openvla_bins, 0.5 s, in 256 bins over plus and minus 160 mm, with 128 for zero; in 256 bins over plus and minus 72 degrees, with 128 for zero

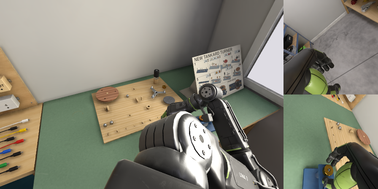R 140 142 628, -3 77 63, -98 -14 13, 34, tips 14 23 124, 24 71 125, 6 72 126, -10 41 59, -22 40 54. L -374 569 -195, -1 77 64, 91 -27 33, 41, tips 15 -19 124, 21 -75 125, 4 -75 125, -13 -75 121, -28 -76 109. Base. Head -70 40. Camera 595, 0 -77 -64

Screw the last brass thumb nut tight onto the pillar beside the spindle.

128 128 128 128 128 128 115 128 125 128 128 131 128 128 132 128 128 128 131 128 127 130 128 128 128 128 128 128 107 128 128 128 128 128 128 128 128 128 128 128 128 128 128 128 128 128 128 128 128
